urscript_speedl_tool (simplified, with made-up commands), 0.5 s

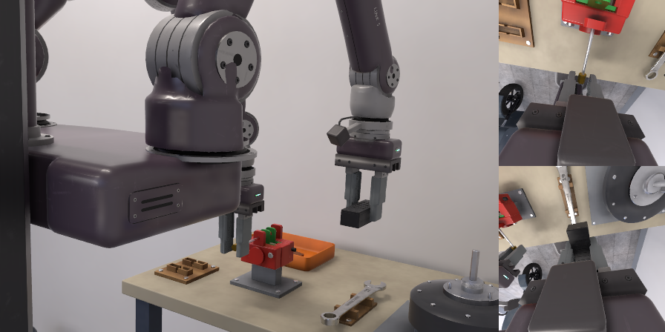R 198 217 906, 0 100 1, 83 1 -56, 31. L -15 319 1002, 1 100 1, 83 -1 -56, 26. Base. Camera 427, 1 16 99, 100 -4 0

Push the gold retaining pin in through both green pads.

right: speedl(in_tool([0.000, 0.000, 0.000, 0.00, 0.00, 0.00]), a=5)
right: rq_move(255)
left: speedl(in_tool([0.007, -0.001, 0.000, 0.00, 0.01, 0.00]), a=5)
left: rq_move(255)
set_base([0.000, 0.000, 0.000])
